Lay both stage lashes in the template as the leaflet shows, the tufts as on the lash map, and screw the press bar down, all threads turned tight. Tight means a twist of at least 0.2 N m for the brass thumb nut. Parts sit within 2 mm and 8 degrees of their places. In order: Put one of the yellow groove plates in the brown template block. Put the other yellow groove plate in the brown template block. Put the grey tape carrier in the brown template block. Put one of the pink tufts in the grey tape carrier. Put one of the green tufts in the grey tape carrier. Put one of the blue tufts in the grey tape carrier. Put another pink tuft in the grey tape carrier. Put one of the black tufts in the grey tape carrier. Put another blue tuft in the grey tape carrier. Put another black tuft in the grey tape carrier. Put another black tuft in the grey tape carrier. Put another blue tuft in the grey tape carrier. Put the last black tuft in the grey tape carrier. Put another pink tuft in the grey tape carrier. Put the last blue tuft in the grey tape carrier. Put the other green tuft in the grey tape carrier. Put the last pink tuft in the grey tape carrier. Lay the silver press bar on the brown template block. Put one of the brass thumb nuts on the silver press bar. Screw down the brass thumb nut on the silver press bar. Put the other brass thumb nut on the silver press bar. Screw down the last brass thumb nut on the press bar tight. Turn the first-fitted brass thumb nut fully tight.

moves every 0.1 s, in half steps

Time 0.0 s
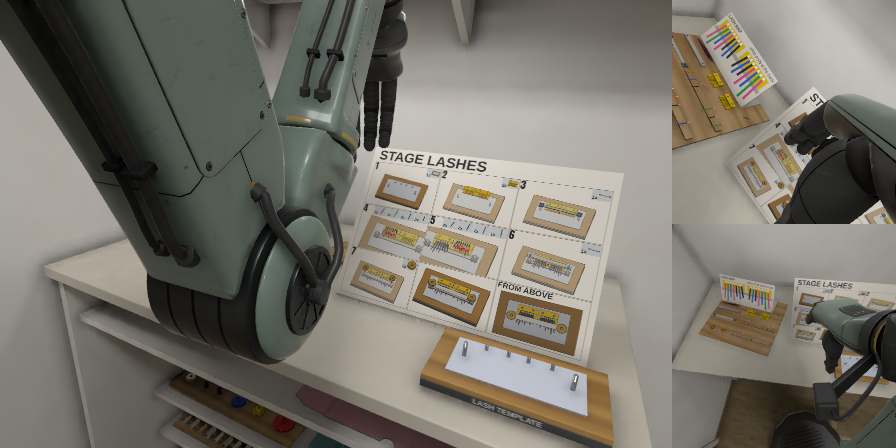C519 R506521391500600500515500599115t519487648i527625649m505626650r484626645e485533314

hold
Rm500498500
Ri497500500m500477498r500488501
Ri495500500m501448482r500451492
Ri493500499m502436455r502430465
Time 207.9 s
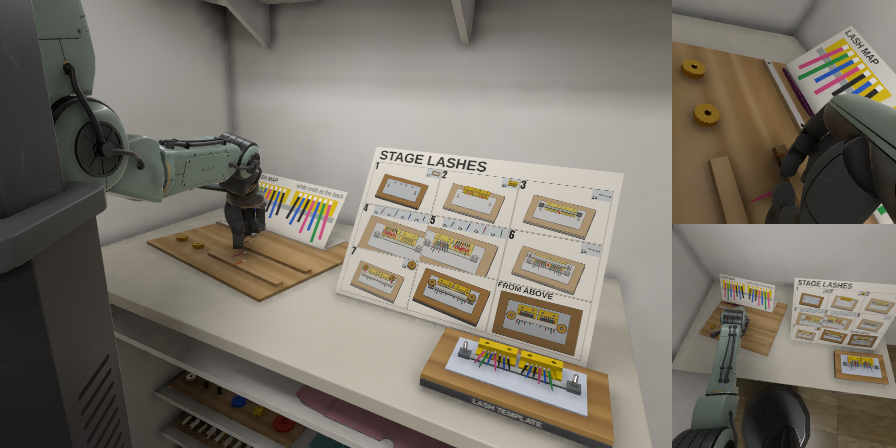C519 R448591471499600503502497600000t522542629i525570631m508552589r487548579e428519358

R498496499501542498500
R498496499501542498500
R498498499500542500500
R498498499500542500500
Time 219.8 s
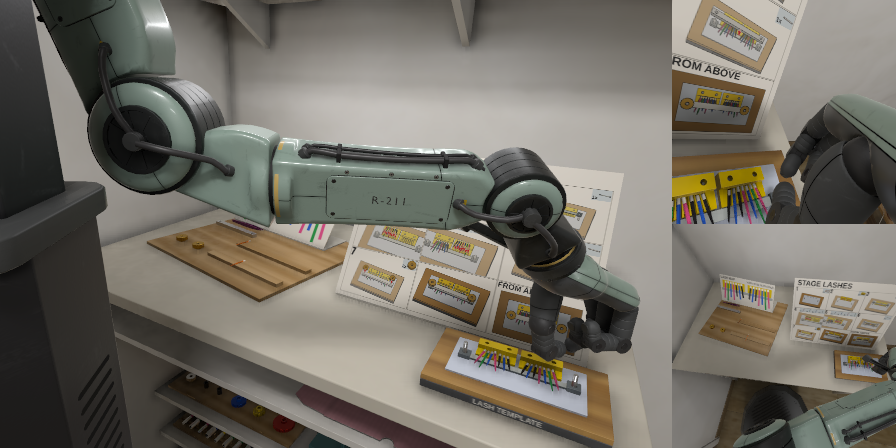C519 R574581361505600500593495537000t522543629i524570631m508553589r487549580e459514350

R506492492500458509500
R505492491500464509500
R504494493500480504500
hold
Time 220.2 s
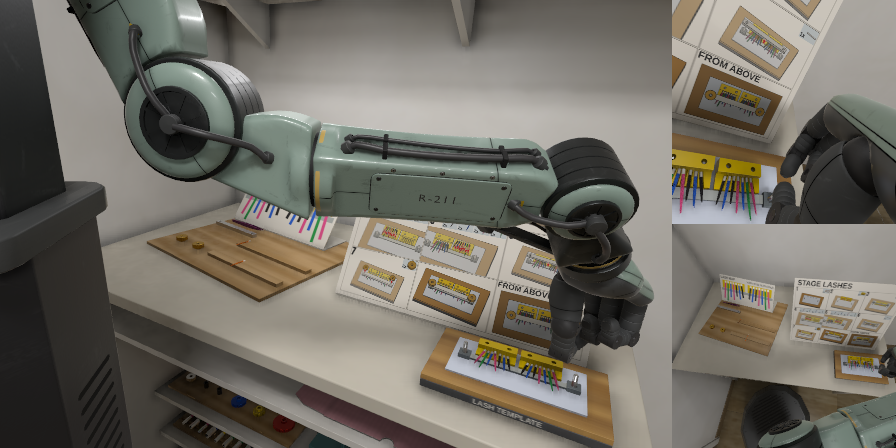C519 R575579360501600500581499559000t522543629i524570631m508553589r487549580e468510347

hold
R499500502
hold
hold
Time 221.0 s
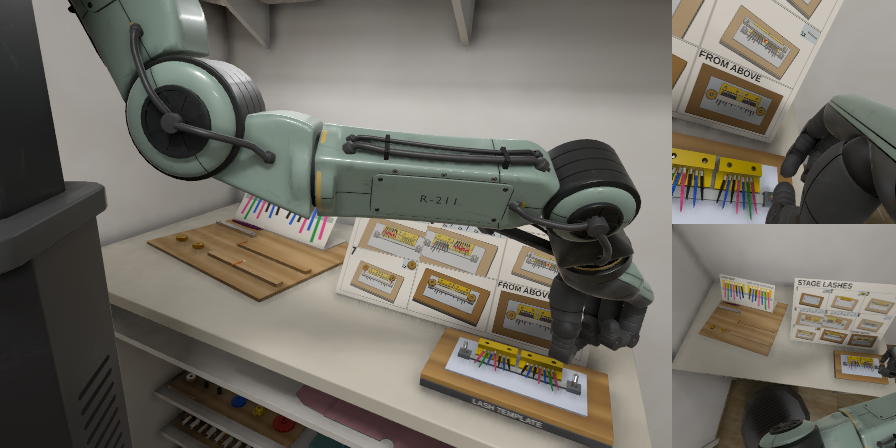C519 R575580360500600500581500559000t522543629i524570631m508553589r487549580e469510347

R482510527501486498500t500496500i499504500
R473514536502474496500t500492500i499507500
R467516542505466496500t501490502i499510500
R467518544506462496500t501489501i499511499
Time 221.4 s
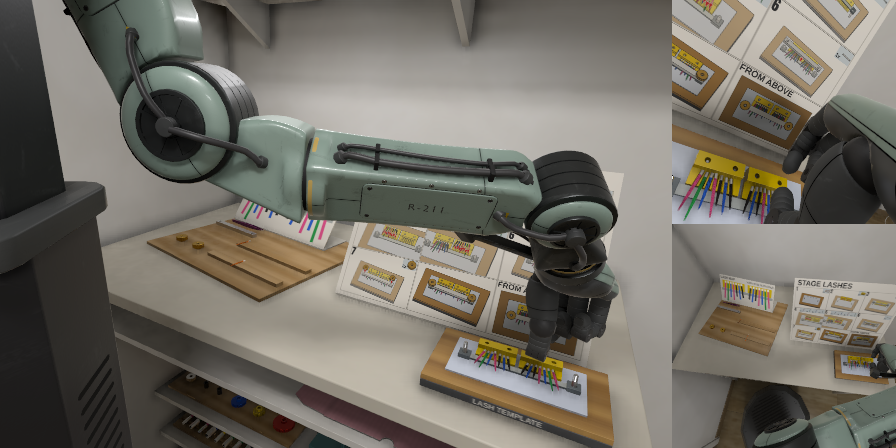C519 R569583367502600502569497573010t522536629i523577631m508553590r487549580e466511348

R468518544506460496500t500491500i499509500
R470516541506462496500
R472514537505468498500
R480510530503480499500
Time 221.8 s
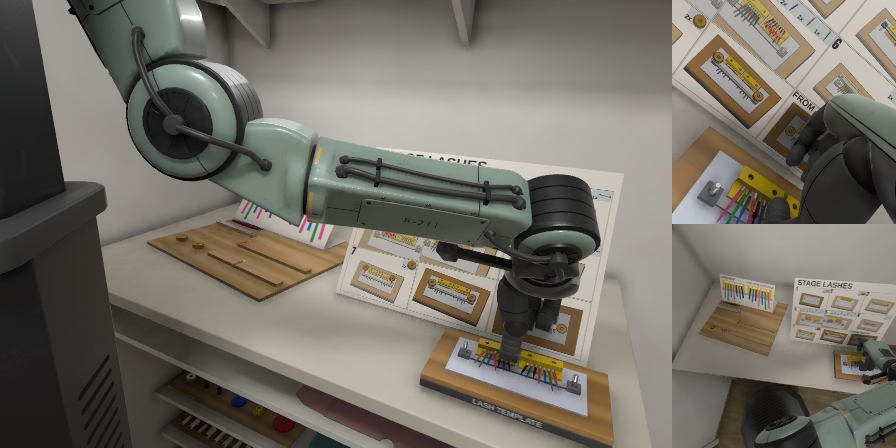C519 R563586377504600507545492589023t522527629i522586631m508553590r487549580e468511349

R485508521503488499500
R490504511
hold
hold
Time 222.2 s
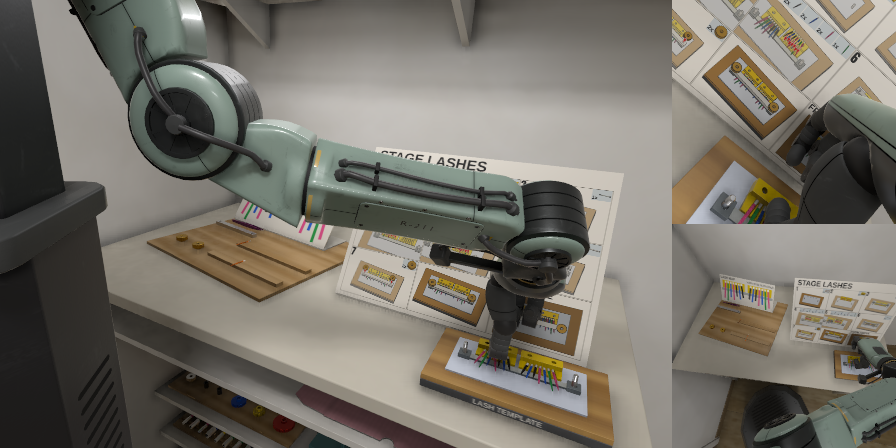C519 R560587380504600508541491591023t522527629i522586631m508553590r487549580e468511349

hold
hold
hold
R500498500
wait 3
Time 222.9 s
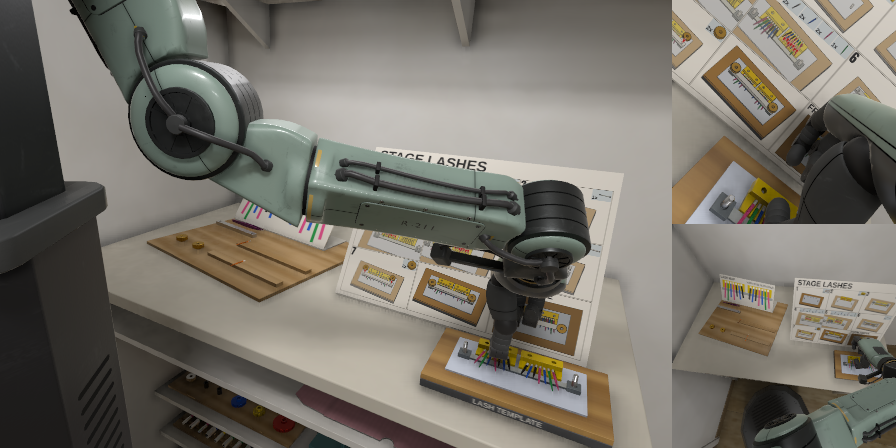C519 R561587380504600508541491591023t522527629i522586631m508553590r487549580e468511349

R498506499
R497514496499500502500
R499514497
R500508500
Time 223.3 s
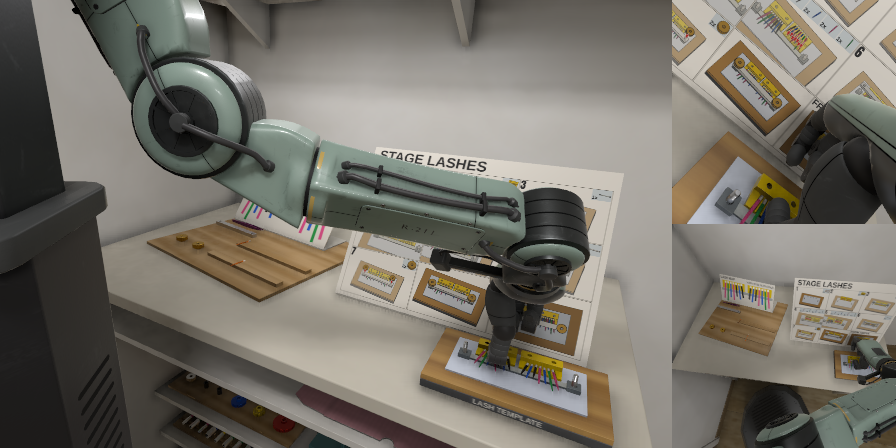C519 R560589379503600508541492591023t522527629i522586631m508553590r487549580e469510349

R500506500
hold
hold
hold
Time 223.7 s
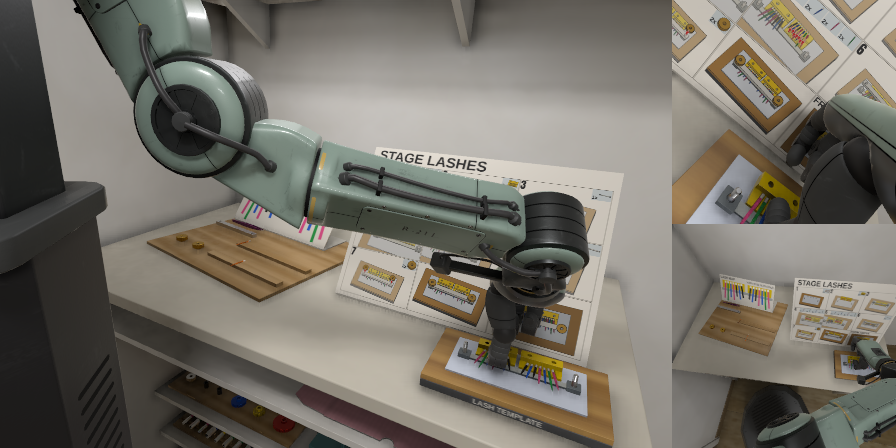C519 R560590379503600508541492591023t522527629i522586631m508553590r487549580e469510349

hold
hold
hold
hold
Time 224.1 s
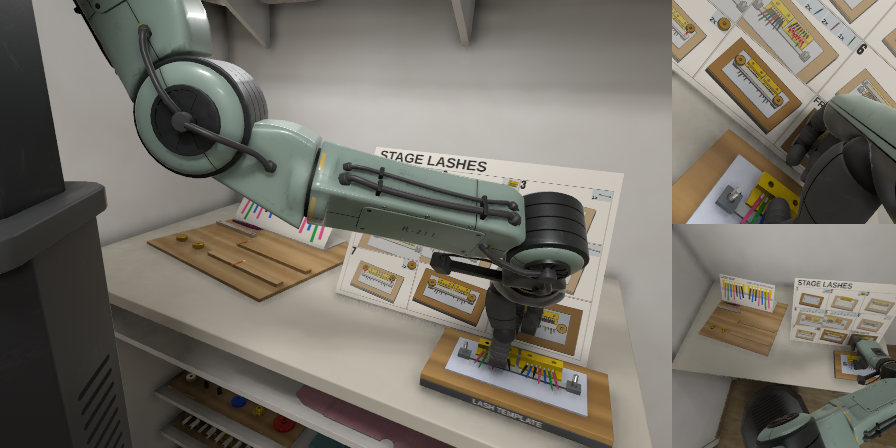C519 R560590379503600508541492591023t522527629i522586631m508553590r487549580e469510349

hold
hold
hold
hold
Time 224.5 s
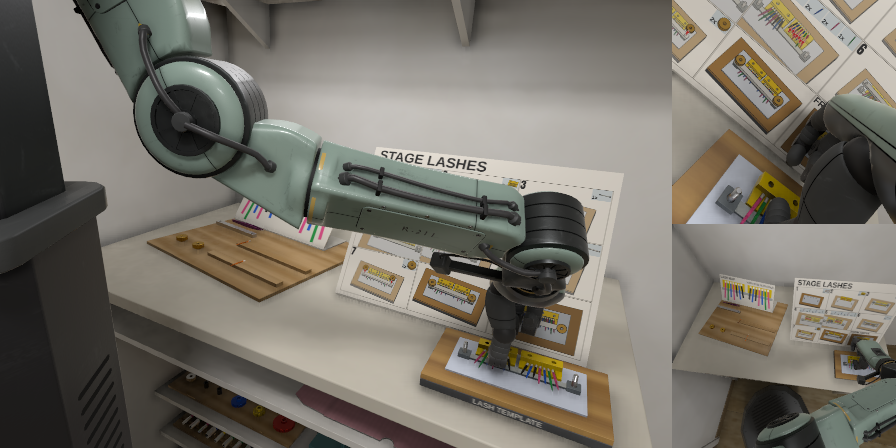C519 R560590379503600508541492591023t522527629i522586631m508553590r487549580e469510349

hold
hold
hold
hold
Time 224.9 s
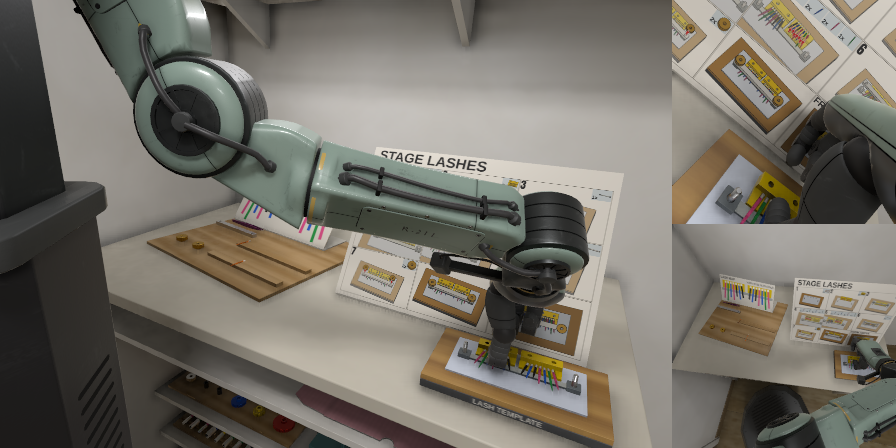C519 R560590379503600508541492591023t522527629i522586631m508553590r487549580e469510349

hold
hold
hold
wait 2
R499502502
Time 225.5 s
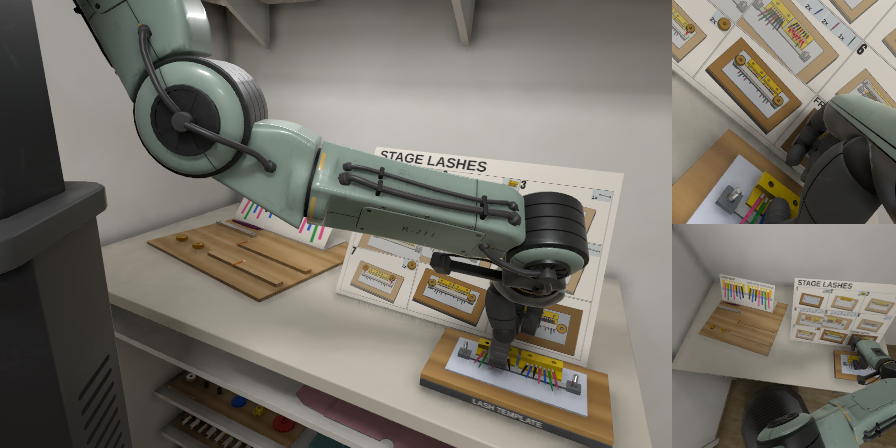C519 R560590379503600508541492591023t522527629i522586631m508553590r487549580e469510349

hold
hold
hold
hold
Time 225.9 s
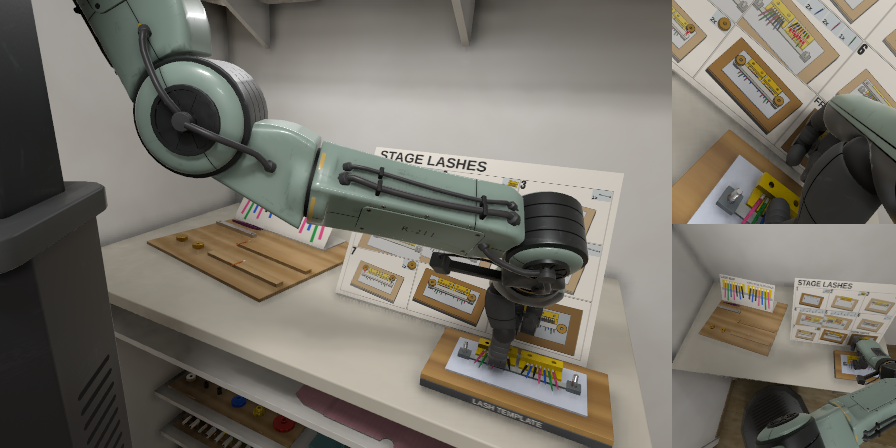C519 R560590379503600508541492591023t522527629i522586631m508553590r487549580e469510349

hold
Rt501500500
hold
hold
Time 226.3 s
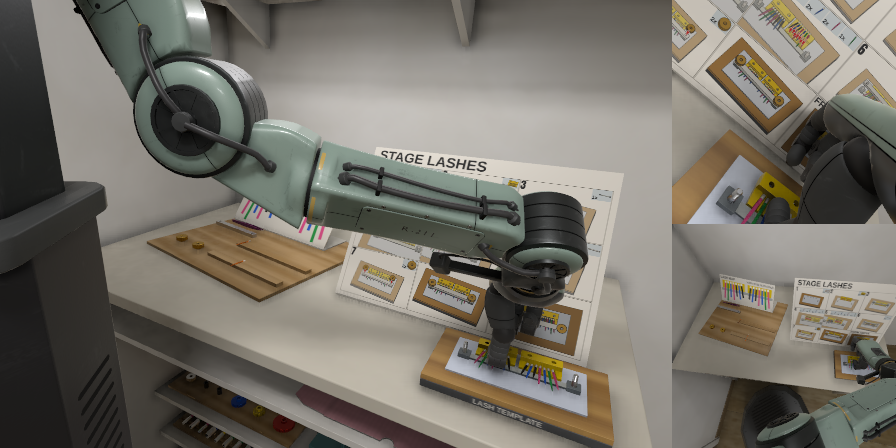C519 R560590379503600508541492591023t522527629i522586631m508553590r487549580e469510349

hold
hold
hold
Rt500499500
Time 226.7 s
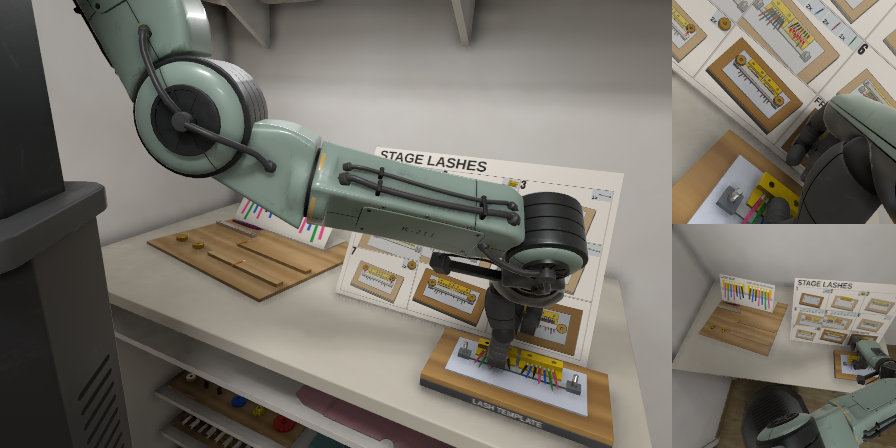C519 R560590380503600508541492591023t523527629i522586631m508553590r487549580e469510349

hold
hold
hold
hold
